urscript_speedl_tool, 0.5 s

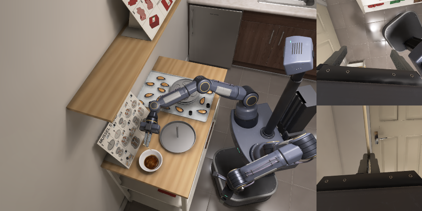R -189 1245 630, -24 31 -92, 97 1 -25, 5. L 228 1322 381, -7 100 5, 57 0 82, 110. Base. Camera 1503, -8 81 58, 100 10 0

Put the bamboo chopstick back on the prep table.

speedl(in_tool([0.114, -0.015, -0.208, -0.39, 0.46, -0.18]), a=5) # right
rq_move(255) # right
speedl(in_tool([0.000, 0.001, 0.000, 0.00, 0.00, 0.00]), a=5) # left
rq_move(0) # left
set_base([0.000, 0.000, 0.000])
